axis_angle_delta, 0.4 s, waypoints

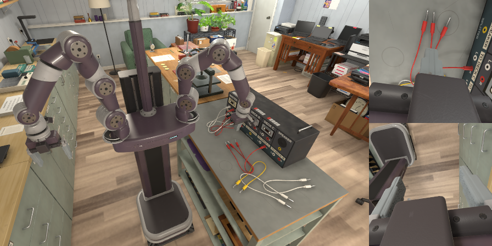R 149 -436 302, 0 0 -100, 0 -100 0, 94. L 165 451 190, -22 8 -97, 2 100 8, 0. Base. Camera 831 -154 889, -73 30 -62, 39 92 0

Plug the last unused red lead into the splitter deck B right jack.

right position: 0.1 0.1 0.0
left position: -0.1 -0.2 -2.3; rotation: -0.60 0.79 -0.11 0.3; gripper: 1.5
base: 0.0 0.0 0.0
